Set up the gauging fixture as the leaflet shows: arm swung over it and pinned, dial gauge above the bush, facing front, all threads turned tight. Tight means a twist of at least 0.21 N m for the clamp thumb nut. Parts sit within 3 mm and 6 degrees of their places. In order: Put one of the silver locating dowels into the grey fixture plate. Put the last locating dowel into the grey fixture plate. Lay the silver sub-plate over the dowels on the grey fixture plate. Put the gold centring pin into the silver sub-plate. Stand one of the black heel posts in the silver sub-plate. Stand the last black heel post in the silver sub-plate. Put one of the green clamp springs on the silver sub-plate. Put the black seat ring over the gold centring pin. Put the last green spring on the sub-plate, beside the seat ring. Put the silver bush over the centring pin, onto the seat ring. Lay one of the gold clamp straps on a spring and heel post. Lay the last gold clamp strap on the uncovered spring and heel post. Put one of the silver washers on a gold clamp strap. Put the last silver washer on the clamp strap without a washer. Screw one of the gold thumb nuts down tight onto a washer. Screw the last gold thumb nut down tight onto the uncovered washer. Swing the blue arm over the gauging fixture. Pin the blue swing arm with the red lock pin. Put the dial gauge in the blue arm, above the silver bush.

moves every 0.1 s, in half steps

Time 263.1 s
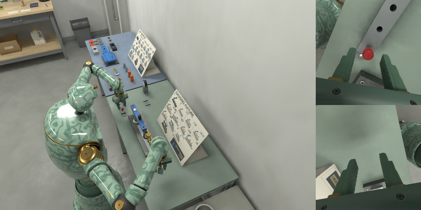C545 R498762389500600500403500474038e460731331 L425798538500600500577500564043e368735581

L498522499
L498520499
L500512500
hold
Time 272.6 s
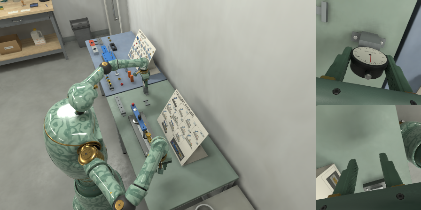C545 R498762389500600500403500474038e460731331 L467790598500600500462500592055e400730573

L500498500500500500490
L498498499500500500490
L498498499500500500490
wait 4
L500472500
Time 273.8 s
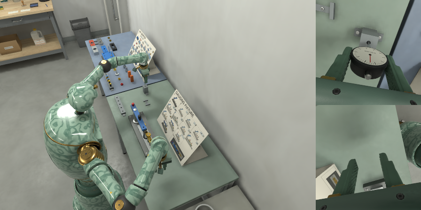C545 R498762389500600500403500474038e460731331 L467778598500600500462500592055e400724572

L508440453
L513450425
L518462405
L519470397e508468486
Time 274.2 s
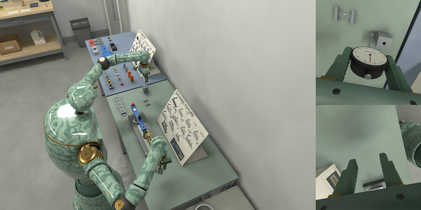C545 R498762389500600500403500474038e460731331 L470767584500600501461499592055e399718571

L519474397e512468483
L519474397e520468478
L520472395
L520474395
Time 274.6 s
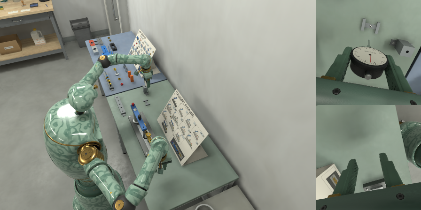C545 R498762389500600500403500474038e460731331 L475762562500600501461500592055e403711566

L520474395
L519474397
L519472397
L518474394
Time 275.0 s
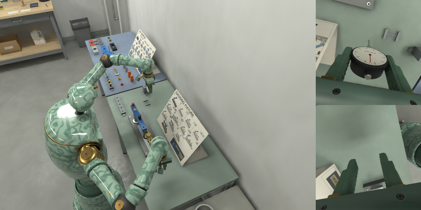C545 R498762389500600500403500474038e460731331 L479757540500600500461500592055e410705559

L518474394
L513474396
L507478396
L498482394
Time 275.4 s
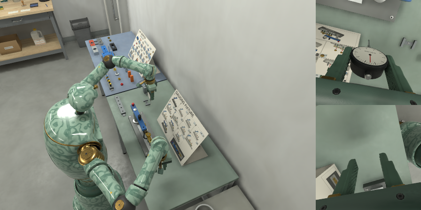C545 R498762389500600500403500474038e460731331 L482752521500600501461499592055e417700548

L492484394
L482488396499502502500
L474492395
L466498398
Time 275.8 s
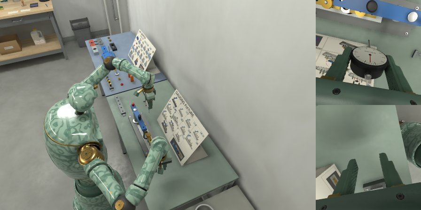C545 R498762389500600500403500474038e460731331 L479750495500600501462499592055e421695537

L462502398498500499500
L463512405
L467522416e510488457
L480518447
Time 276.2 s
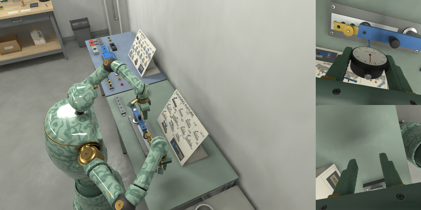C545 R498762389500600500403500474038e460731331 L472752475500600500462500592055e423691527

hold
L497498501
hold
hold
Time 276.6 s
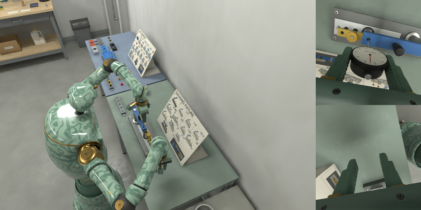C545 R498762389500600500403500474038e460731331 L471753473500600500462500592055e423691526

L500502500
L500508500
L498512499
L498510499
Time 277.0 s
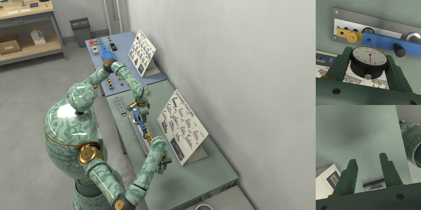C545 R498762389500600501403500474038e460731331 L471755473500600500462500592055e424692526

L498510499501500498500
L499510502
L499510502
L498508499
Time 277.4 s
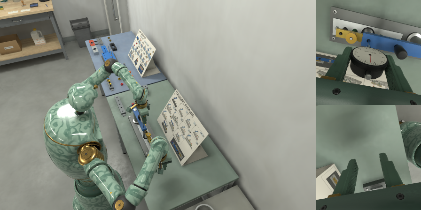C545 R498762389500600501403500474038e460731331 L471757473501600500462500592055e424693526

L498508499
L498510499
L500510500
L500510500501500498500
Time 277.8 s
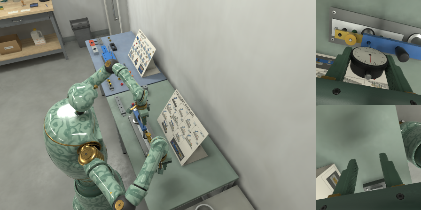C545 R498762389500600501403500474038e460731331 L471760473501600500462500592055e425694527

L498510499
L497510501
L497510501
L498510499
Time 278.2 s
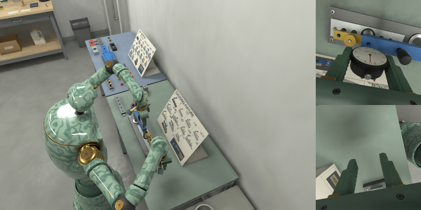C545 R498762389500600501403500474038e460731331 L471763473501600501462500592055e426694527

L498510499501498498500
L500508500
L499506502
L499506502
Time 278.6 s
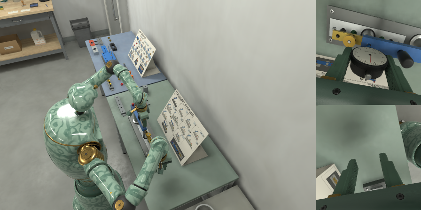C545 R498762389500600501403500474038e460731331 L471765473502600501461500592055e426695527

L498506499
L498506499
L498508499
L500508500
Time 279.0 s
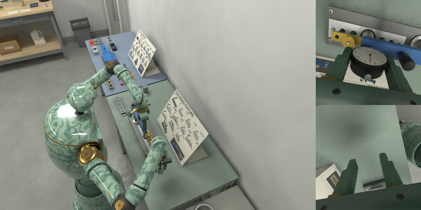C545 R498762389500600501403500474038e460731331 L471766473502600501461500592055e427696527

L498510499
L498510499
L498510499
L499508502
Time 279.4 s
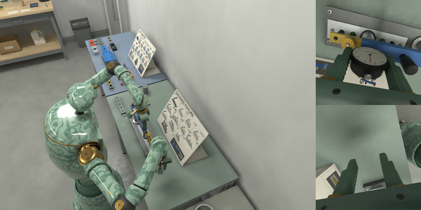C545 R498762389500600501403500474038e460731331 L471769473502600501461500592055e427697527

L499508502
L498508499
L498504499
L498500499500500500510
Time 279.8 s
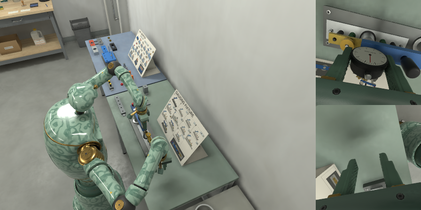C545 R498762389500600501403500474038e460731331 L471771473502600501461500592055e428698527

hold
hold
hold
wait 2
L499472502
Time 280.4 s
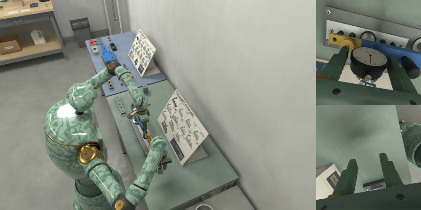C545 R498762389500600501403500474038e460731331 L471771472502600501461500592065e428698527

L499446502
L500432500
L497432501
L491428516
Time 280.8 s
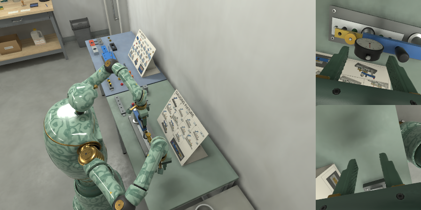C545 R498762389500600501403500474038e460731331 L471758473502600501461500592065e424692527

L483428534
L468452562
L455482583
L450502594
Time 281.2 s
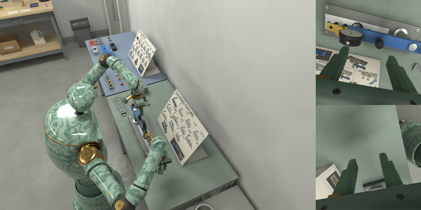C545 R498762388500600501403500474038e460731331 L465748484503600501461501592065e415688537

L449510596
L447512595
L448514593
L449516596
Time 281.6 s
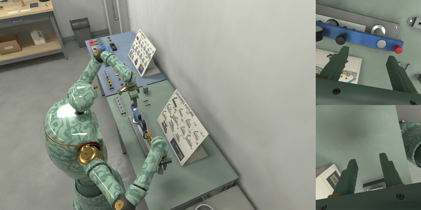C545 R498762389500600501403500474038e460731331 L454750504503600500461501592065e401691554

L450518594
L452526588
L456534579
L472526549
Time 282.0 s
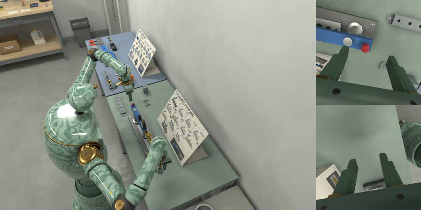C545 R498762389500600501403500474038e460731331 L444756523503600500461501592065e387699568

hold
hold
hold
hold
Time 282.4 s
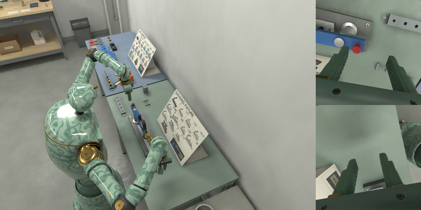C545 R498762388500600501403500474038e460731331 L443757525502600500461500592065e385700569

hold
hold
hold
hold
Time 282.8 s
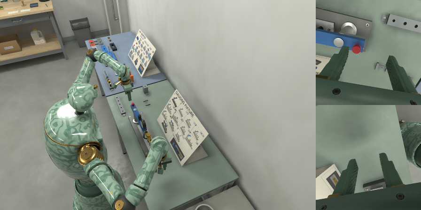C545 R498762389500600501403500474038e460731331 L443757525502600501461500592065e385700569

hold
hold
hold
hold
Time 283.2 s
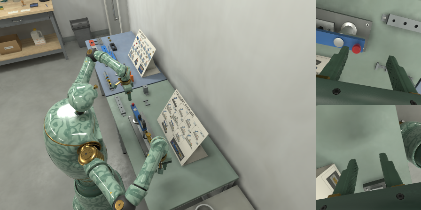C545 R498762389500600501403500474038e460731331 L443757525502600501461500592065e385700569

hold
hold
hold
hold
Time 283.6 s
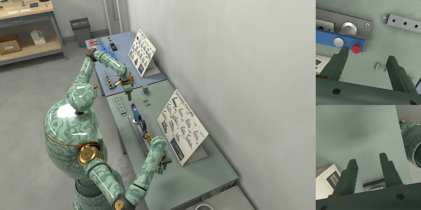C545 R498762389500600501403500474038e460731331 L443757525502600501461500592065e385700569

done
